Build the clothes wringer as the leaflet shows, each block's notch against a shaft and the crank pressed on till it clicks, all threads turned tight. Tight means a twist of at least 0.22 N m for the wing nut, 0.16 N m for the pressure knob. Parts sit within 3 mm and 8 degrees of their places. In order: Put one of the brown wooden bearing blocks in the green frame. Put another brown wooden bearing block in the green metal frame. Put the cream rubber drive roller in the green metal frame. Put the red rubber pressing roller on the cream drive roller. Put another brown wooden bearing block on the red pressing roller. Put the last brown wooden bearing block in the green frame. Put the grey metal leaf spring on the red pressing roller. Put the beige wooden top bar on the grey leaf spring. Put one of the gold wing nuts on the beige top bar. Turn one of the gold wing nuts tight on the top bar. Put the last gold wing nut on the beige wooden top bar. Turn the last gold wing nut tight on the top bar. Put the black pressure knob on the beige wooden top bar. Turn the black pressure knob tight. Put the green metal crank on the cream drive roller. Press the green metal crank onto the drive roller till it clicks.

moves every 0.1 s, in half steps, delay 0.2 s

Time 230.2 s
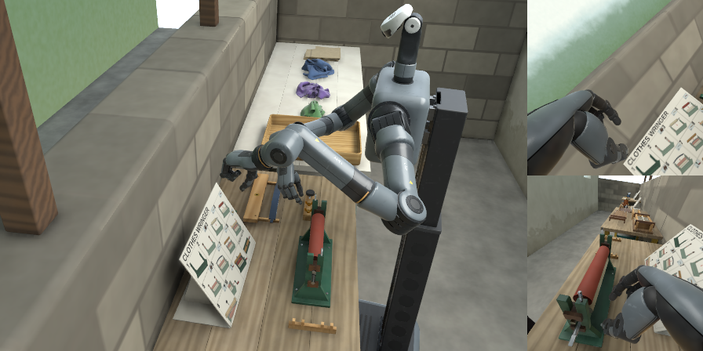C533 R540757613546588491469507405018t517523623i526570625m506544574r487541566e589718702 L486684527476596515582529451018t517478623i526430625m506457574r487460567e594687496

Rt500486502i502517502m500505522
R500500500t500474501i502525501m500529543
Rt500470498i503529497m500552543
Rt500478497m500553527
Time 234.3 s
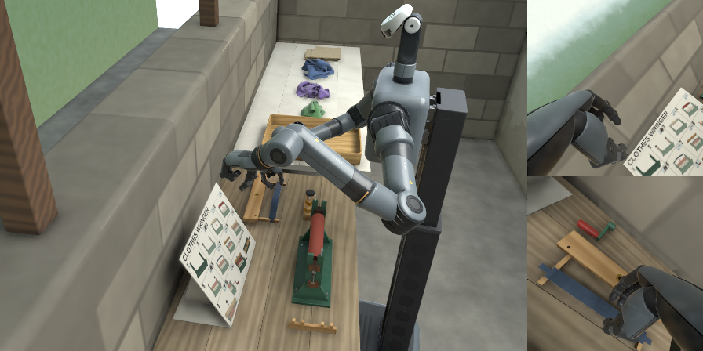C533 R521785678540591493410540514029t517524623i526570625m506569624r487540567e608721712 L486684527476596515582529451018t517478623i526430625m506457574r487460567e594687496

R494530501500502498500
R496534499
R498534500
R500530500
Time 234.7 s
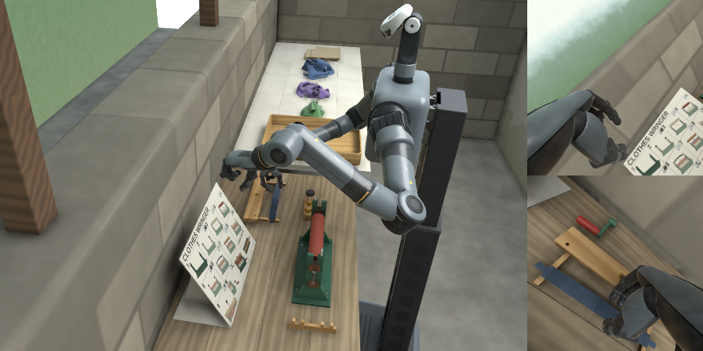C533 R520790678541591493410541514029t517524623i526570625m506569624r487540567e607721711 L486684527476596515582529451018t517478623i526430625m506457574r487460567e594687496

R502520500
R502512500
R500506500
hold
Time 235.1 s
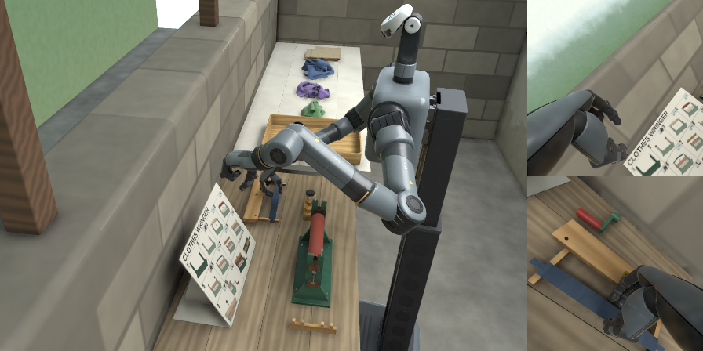C533 R520796678541591493410541514029t517524623i526570625m506569624r487540567e606722709 L486684527476596515582529451018t517478623i526430625m506457574r487460567e594687496

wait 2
R502502500
R504506499
R507510497
R507512497
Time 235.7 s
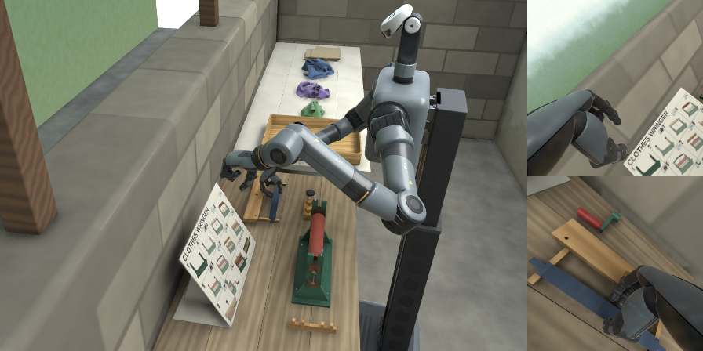C533 R520797678541591493410541514029t517524623i526570625m506569624r487540567e606723709 L486684527476596515582529451018t517478623i526430625m506457574r487460567e594687496

R509512498
R511510498498498498500
R510506500499498496500
R508504502499500494500
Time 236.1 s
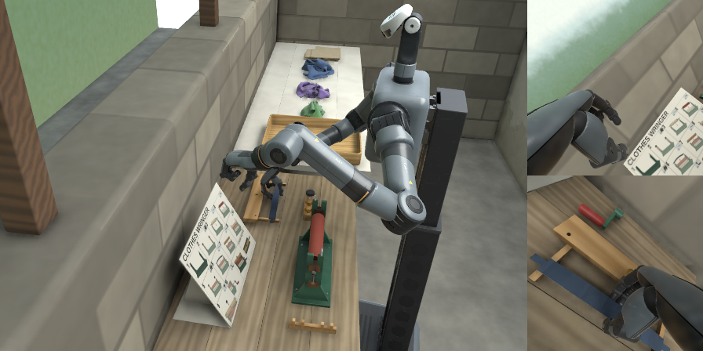C533 R521799677541591493410541514029t517524623i526570625m506569624r487540567e607723708 L486684527476596515582529451018t517478623i526430625m506457574r487460567e594687496

R504502499498500491500
R502502498498500489500
R502500500498500487500
R502500500498500487500
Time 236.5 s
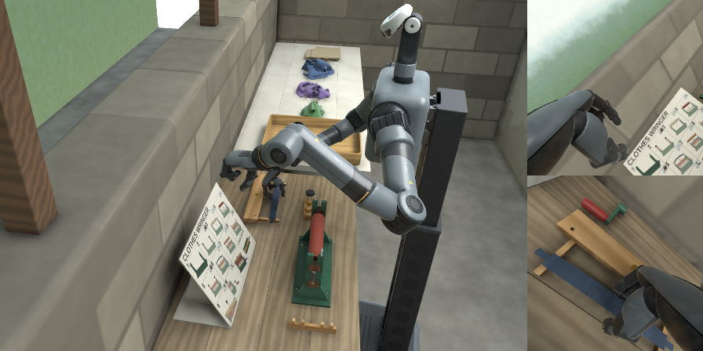C533 R523800677545589492412546513029t517524623i526570625m506569624r487540567e606723708 L486684527476596515582529451018t517478623i526430625m506457574r487460567e594687496

R500500500498500487500
R500500500498500487500
R500500500498502487500
R500500500498500487500
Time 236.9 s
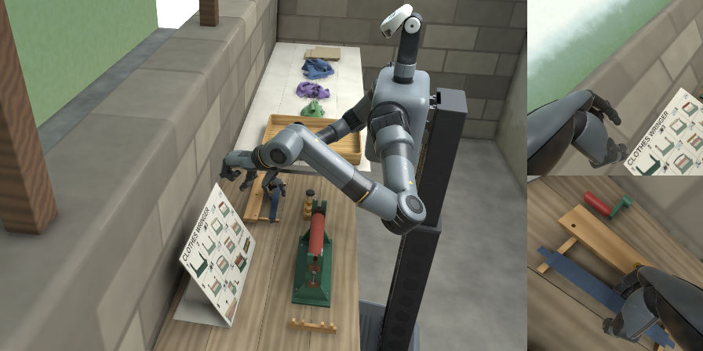C533 R524800677553584491417554512029t517524623i526570625m506569624r487540567e602723706 L486684527476596515582529451018t517478623i526430625m506457574r487460567e594687496

R498498500498500489500
R500500500498500491500
hold
R500498500500500498500
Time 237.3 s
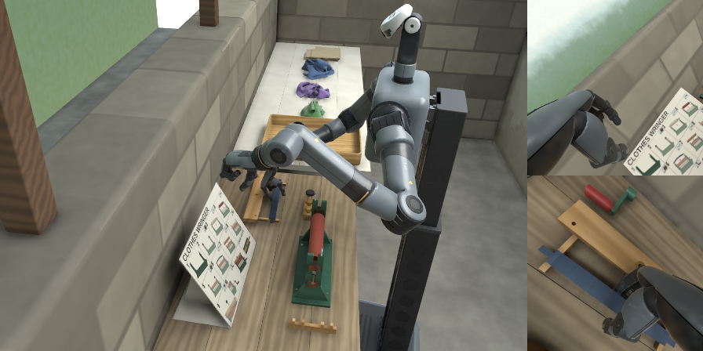C533 R524800677560579490422561512029t517524623i526570625m506569624r487540567e598722705 L486684527476596515582529451018t517478623i526430625m506457574r487460567e594687496

hold
hold
R500498500501500496500t500502500i500497500m500498500
R500492500499500494500t500505500i500495500m500496500
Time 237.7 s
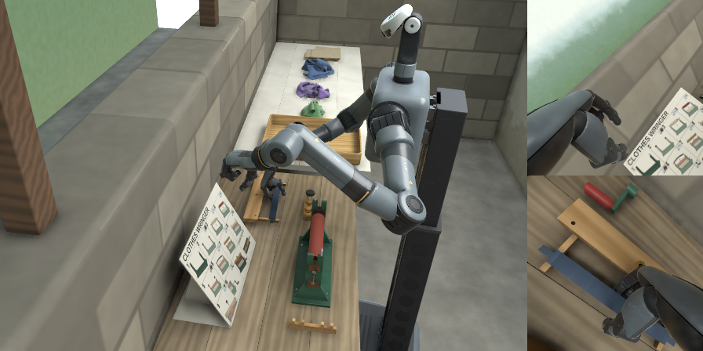C533 R524800677562578489423563512029t517524623i526570625m506569624r487540567e597721704 L486684527476596515582529451018t517478623i526430625m506457574r487460567e594687496

R498490500500500492500m500496500
R498490502498500489500t500504500i500501500m500496500
Rt500503500i500502500m500496500
Rt500503500m500501500
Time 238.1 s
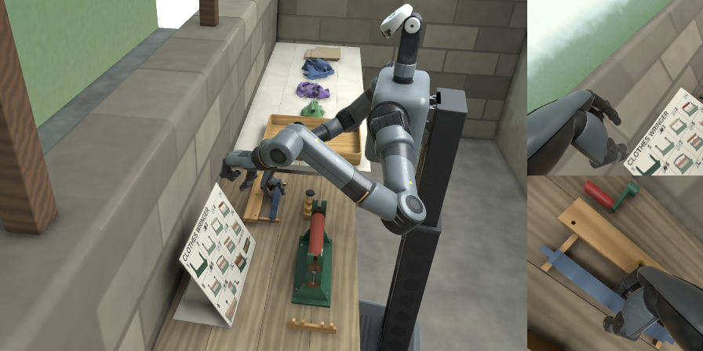C533 R524798677565575489426566512022t517527623i525567625m506566624r487540567e595721704 L486684527476596515582529451018t517478623i526430625m506457574r487460567e594687496

R500498500t500503500m500500499
Rt500504500m500500499
Rm500499500
Rt500503500m500499500
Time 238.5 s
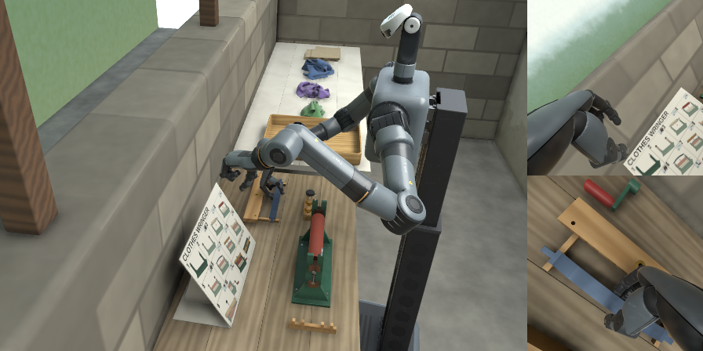C533 R524798677568573489428569511020t517531623i526569625m506567625r487540567e593720703 L486684527476596515582529451018t517478623i526430625m506457574r487460567e594687496

R500496500t500503500
R500494500496500501500t500503500
R500490502490500500500t500503500
R500486502486500499500t500503500
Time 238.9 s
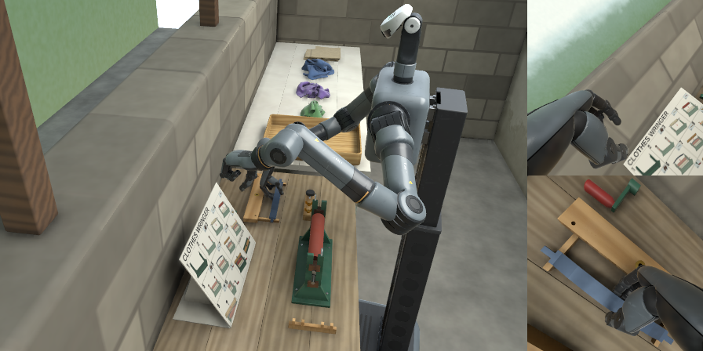C533 R524797677568573489428569511017t517535623i526569625m506567625r487540567e593720703 L486684527476596515582529451018t517478623i526430625m506457574r487460567e594687496

R500480502482500497500t500503500
R500476502481500494500t500503500
R498470502488500489500t500503500m500499499
R498466502494498487500t500503500e476484506
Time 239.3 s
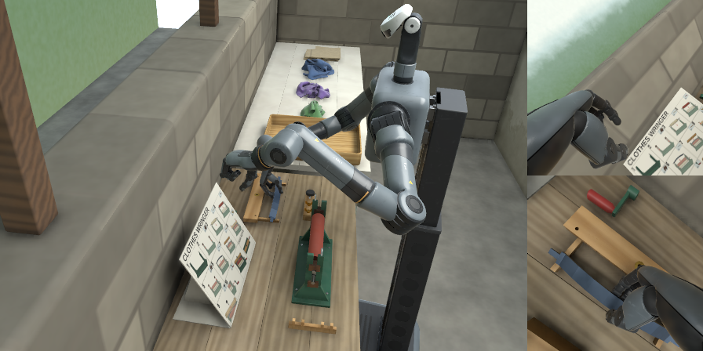C533 R524795677568571482429570504014t517538623i526570625m506568625r487540567e594720705 L486684527476596515582529451018t517478623i526430625m506457574r487460567e594687496

R498468500496498487500t500501499i500496499m500497499
R498476500498498489500t501508496i499492498m500493497r500500498
R498486498499498494500t502516493i499488497m500488496r500500497
R500494500t502520490i499487496m500487495r500500497
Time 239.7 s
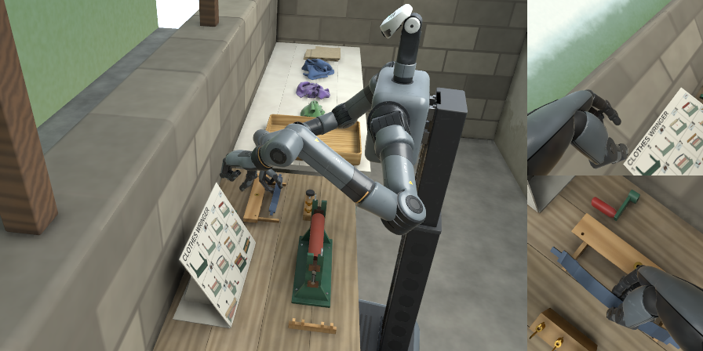C533 R524788677574563478435576498011t517541623i526570625m506568625r487540567e591717706 L486684527476596515582529451018t517478623i526430625m506457574r487460567e594687496

Rt502515492r500500497
Rt502514493r500500497
R501496496i499490497r500500497
R505484476r500500497
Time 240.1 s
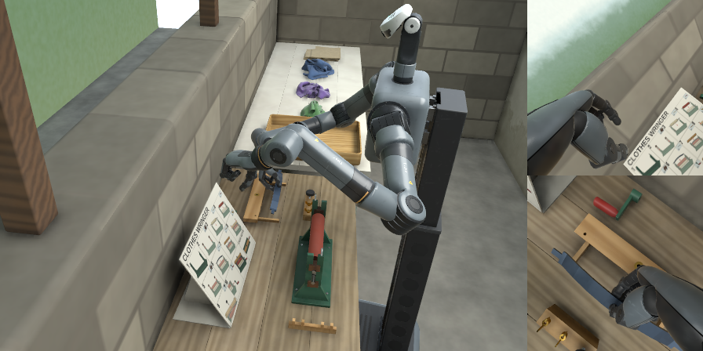C533 R524786677576561479437578498000t518548620i525564624m506562623r487540564e589716705 L486684527476596515582529451018t517478623i526430625m506457574r487460567e594687496

R509468453500502498500r500500497
R516452430499502496500
R519442412r500501498
R521438406501500496500
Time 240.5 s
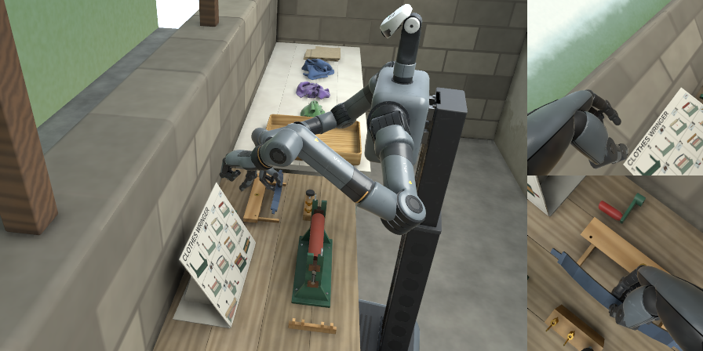C533 R525783672576561478438578498000t518548620i525564624m506562623r487540560e590717705 L485684528476596515582529451018t517478623i526430625m506457574r487460567e594687496

R519438406499500494500
R519440406r500501499e486504477
R518438408499502496500e475488491
R518438408e460470504
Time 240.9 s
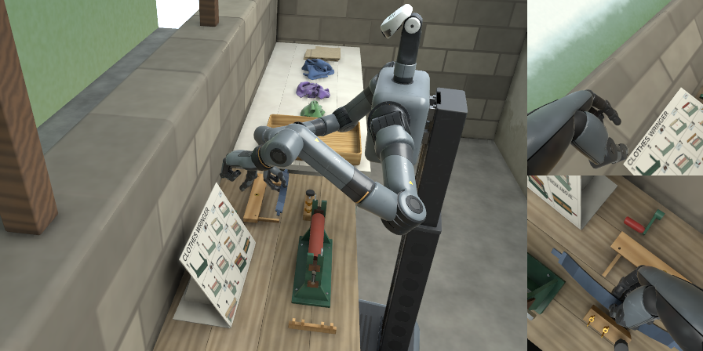C533 R529770653578558478440580498000t518548620i525564624m506562623r487541558e590720701 L486684527476596515582529451018t517478623i526430625m506457574r487460567e594687496

R518440408499502496500e450460506
R518442408e447458500
R517442405499500496500e445458487
R517442403e448464473
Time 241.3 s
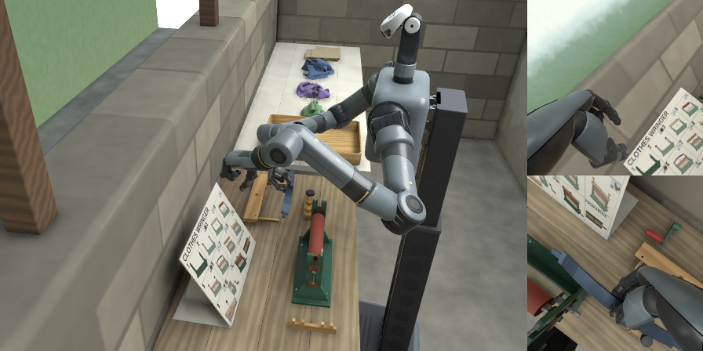C533 R534757633579556477442581499000t518548620i525564624m506562623r487542557e583715700 L486684527476596515582529451018t517478623i526430625m506457574r487460567e594687496

R519444402498502498500e459478457
R522448400e466484446
R522452400e457466451
R524460399498502498500e446446455
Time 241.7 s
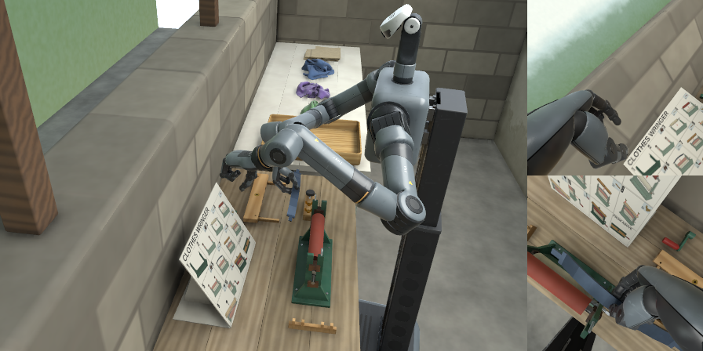C533 R538745612581554477444583499000t518548620i525564624m506562623r487542557e572708695 L485684527476596515582529451018t517478623i526430625m506457574r487460567e594687496

R530472398e448440451
R536490399499502496500e467464440
R542504402497502493500e487492432
R540512422
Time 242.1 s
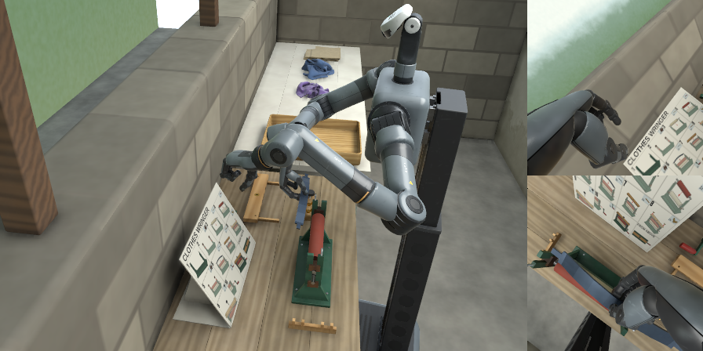C533 R545737590582553477445584499000t518548620i525564624m506562623r487542557e562698684 L486684527476596515582529451018t517478623i526430625m506457574r487460567e594687496

R529510445498502498500
R513506474
R504502493
R500500502
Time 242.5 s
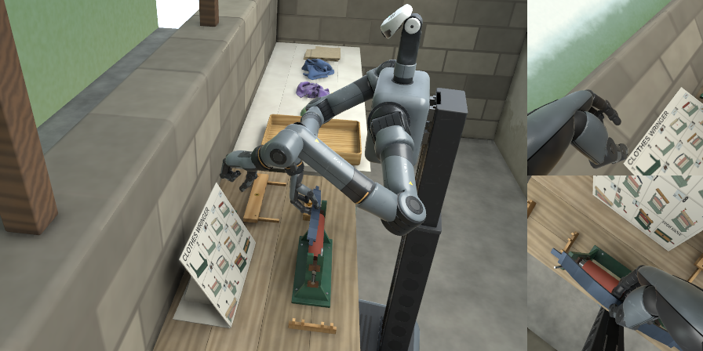C533 R553739573583549476449586499000t518548620i525564624m506562623r487542557e560697671 L486684527476596516582529451018t517478623i526430625m506457574r487460567e594687496

hold
hold
hold
R507502504500498500500
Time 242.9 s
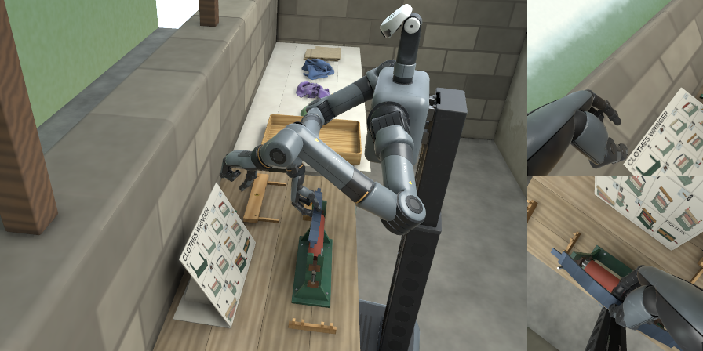C533 R553739572583549475449586499000t518548620i525564624m506562623r487542557e561698670 L485684528476596515582529451018t517478623i526430625m506457574r487460567e594687496

R513508507
R513518507500496500500
R511524506
R507530504
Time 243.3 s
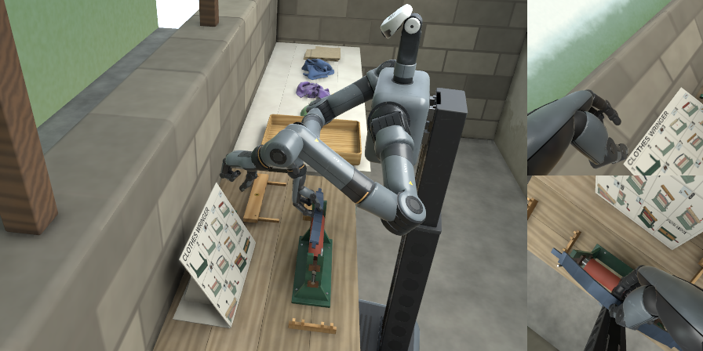C533 R555740572584549476449586498000t518548620i525564624m506562623r487542557e561698671 L486684527476596516582529451018t517478623i526430625m506457574r487460567e594687496

R504530501
R502524500
R500518502
R500508502
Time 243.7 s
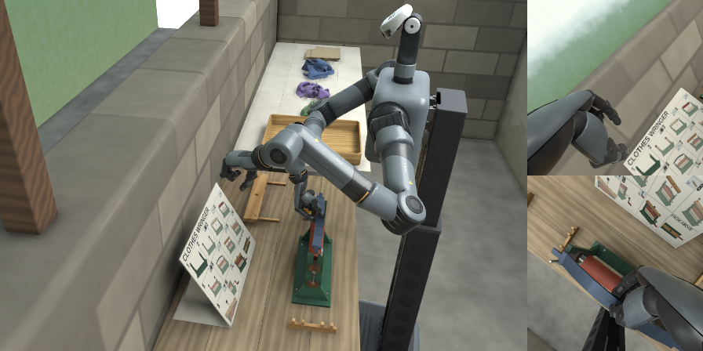C533 R556746573584549477449586497000t518548620i525564624m506562623r487542557e562700671 L486684527476596515582529451018t517478623i526430625m506457574r487460567e594687496

hold
hold
R500500500
hold
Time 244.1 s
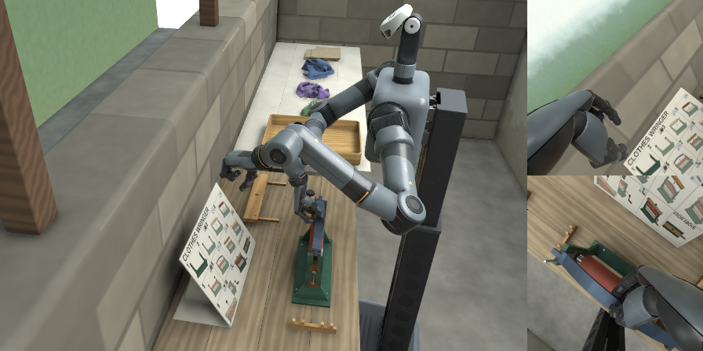C533 R556749573584549477449586497000t518548620i525564624m506562623r487542557e563701671 L486684527476596515582529451018t517478623i526430625m506457574r487460567e594687496

R500500500498500500500
R498500500
R498500500498500500500
hold
R502502500
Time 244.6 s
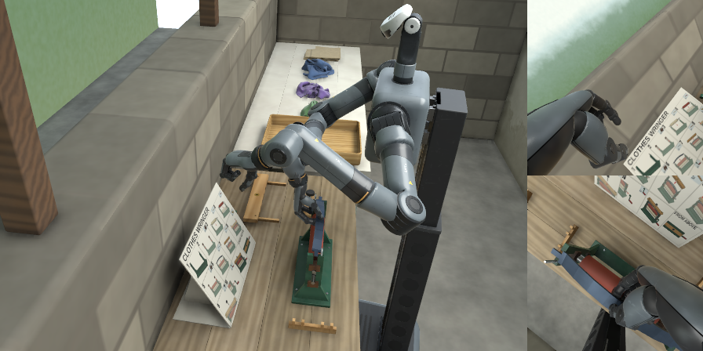C533 R556749573584549477449586497000t518548620i525564624m506562623r487542557e563702671 L486684527476596515582529451018t517478623i526430625m506457574r487460567e594687496

hold
R500504502
R500504502
R500506500
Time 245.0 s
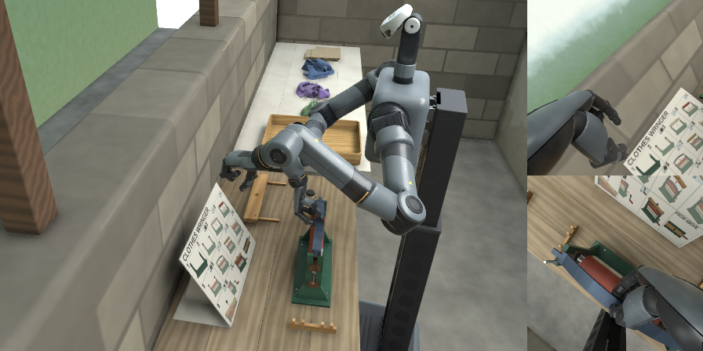C533 R556749573584548476449586496000t518548620i525564624m506562623r487542557e563702671 L486684527476596515582529451018t517478623i526430625m506457574r487460567e594687496

R500506500
R500506500
R502506500
hold
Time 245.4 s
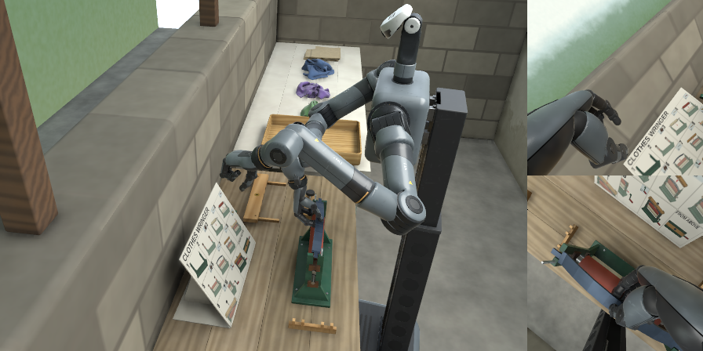C533 R556751573584548476449586496000t518548620i525564624m506562623r487542557e563702671 L486684527476596515582529451018t517478623i526430625m506457574r487460567e594687496

hold
Rt502513494i499490497r500501499
hold
R500500500
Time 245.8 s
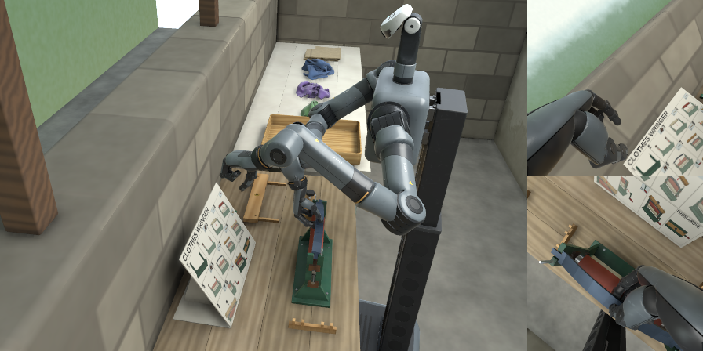C533 R556752573584549476449586496000t518548620i525564624m506562623r487542557e564702671 L486684527476596515582529451018t517478623i526430625m506457574r487460567e594687496

R500508502
R500514502
R502520500e498498498
R502522500e494492497
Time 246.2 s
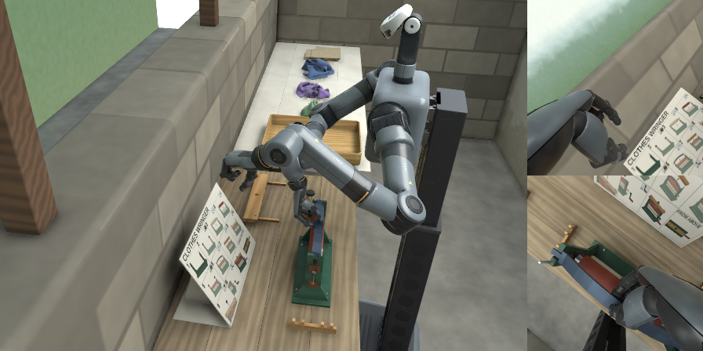C533 R556753573584549476449586496000t518548620i525564624m506562623r486543556e564703671 L486684527476596515582529451018t517478623i526430625m506457574r487460567e594687496

R498520502e493490496
R498514502e493490496
R496506501
hold
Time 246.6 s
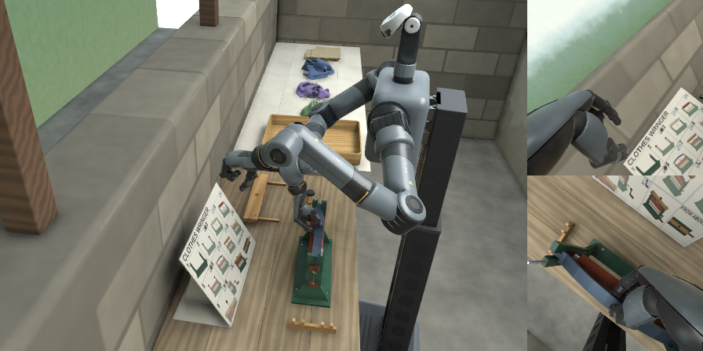C533 R556757573584548477450586496000t518548620i525564624m506562623r486543556e563702670 L486684527476596515582529451018t517478623i526430625m506457574r487460567e594687496

R496500501
hold
R498498502
hold
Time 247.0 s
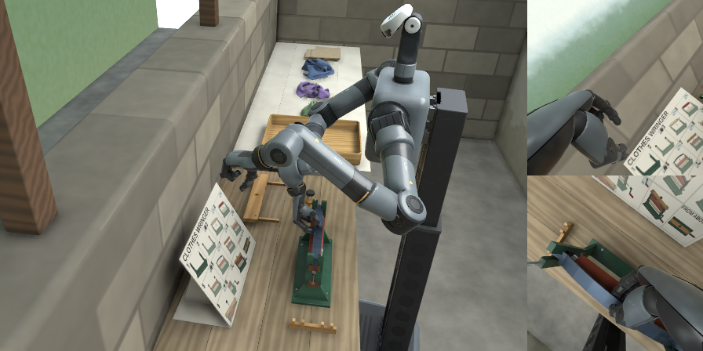C533 R556758573584548476450586496000t518548620i525564624m506562623r486543556e563701670 L486684527476596515582529451018t517478623i526430625m506457574r487460567e594687496

Rt502510496i499492498m500493497
R498500502502500500500t500503499i500497499m500497499
Rt500499500i500501500m500501500
R500498500502500502500t500499500i500501500m500501500e492490498
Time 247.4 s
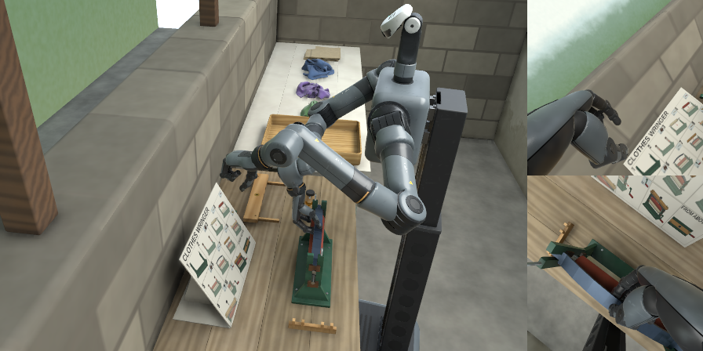C533 R555758573584548476450586496000t518548620i525564624m506562623r486543556e563701670 L486684527476596516582529451018t517478623i526430625m506457574r487460567e594687496

R498498500503498505500t500498500i500501500m500502500e488482498
R498498500507498507500t500497500i500501499m500502499e485476493
R498498500510498510500t499491501i500504500m500504500r500499502e484470489
R496498497514498513500t499485502i501506500m500505500r500499505e481462482
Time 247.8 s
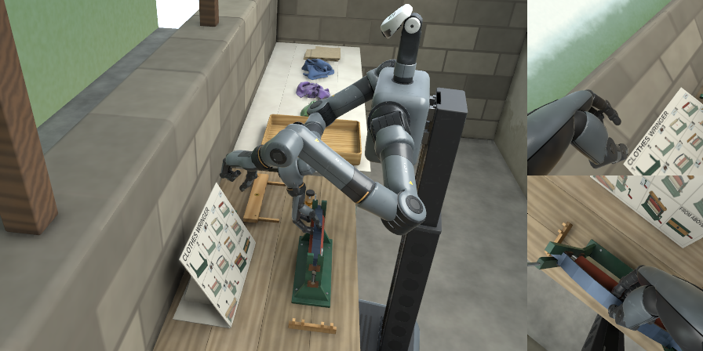C533 R555758573584550478448586498003t518546621i525567624m506565624r486543556e561699670 L486684527476596515582529451018t517478623i526430625m506457574r487460567e594687496

R496498497516498513500t499485502i501506500m500505500r500499505e478454477
R494498499516498513500t500489502i500502501m500502501r500499505e479450473
R494498499515496515500t500494501i500498500m500498500r500499505e483450472
R488498500512498521500t500497501i500496501m500496501r500499505
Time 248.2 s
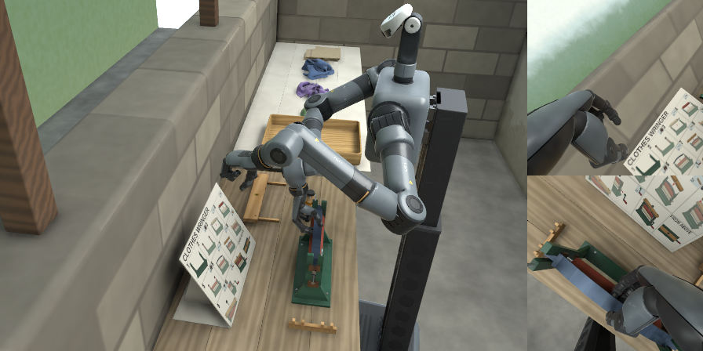C533 R554759573579559484441581505021t517533622i526573624m506570624r487542560e557691666 L486684527476596515582529451018t517478623i526430625m506457574r487460567e594687496

R481496502506500522500t500498500i500495500m500497500
R481492504504500521500i500496500
R485488503504500523500t500499500
R492480500503500525500
